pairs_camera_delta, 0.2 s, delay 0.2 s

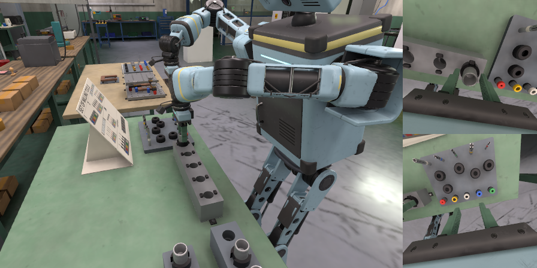R -135 -205 1108, 0 87 49, -31 -46 83, 43. L -76 8 950, 0 88 48, -31 -46 83, 46. Base. Camera 1413, 1 -88 -48

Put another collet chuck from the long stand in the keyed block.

R: position x=+0 y=+0 z=+0 | L: position x=+6 y=-25 z=-36 rotation rx=+0.0 ry=-0.1 rz=+0.1 grip=+3 | base forward=+0 left=+0 turn_left=+0.0
